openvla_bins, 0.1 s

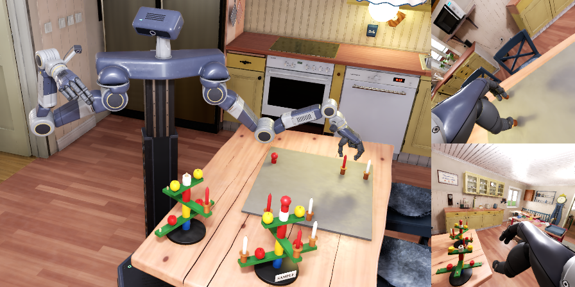R -429 -148 1518, 61 77 19, 25 4 -97, 46, tips 15 16 125, 23 77 126, 6 78 126, -10 40 66, -21 39 59. L 582 52 1951, -1 85 52, -96 -15 23, 45, tips 15 -16 125, 24 -77 126, 6 -77 125, -10 -40 66, -21 -39 60. Base. Camera 1063, 4 -89 -46

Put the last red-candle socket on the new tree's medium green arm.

128 128 128 128 128 128 123 128 128 128 128 128 128 128 128 128 128 128 128 128 128 128 129 133 144 128 123 126 120 128 128 128 128 128 128 128 128 128 128 128 128 128 128 128 128 128 128
